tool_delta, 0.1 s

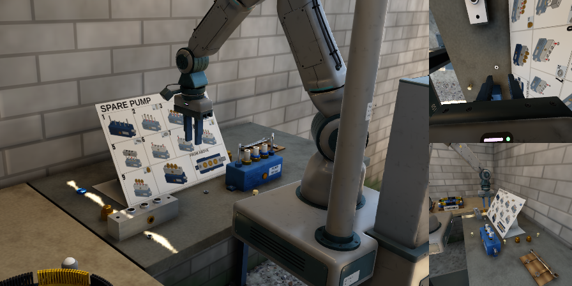R -44 412 1210, 3 100 3, -70 0 71, 30. Base. Camera 587, 1 33 94, 100 -4 0

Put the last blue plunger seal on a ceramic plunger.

R567516510499498500500 B500500500
